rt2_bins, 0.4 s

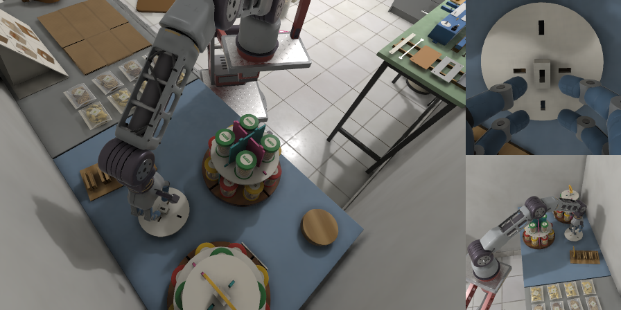R 883 -427 863, 0 0 -100, 87 -49 0, 28, tips 18 -22 146, 18 22 147, -18 22 146, -18 -22 146. Base. Camera 1131 -293 1543, -47 14 -87, 18 98 7

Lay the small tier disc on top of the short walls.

0 127 128 108 128 128 128 198 128 128 128 128 128 128 128 128 128 128 128 128 128 128 128
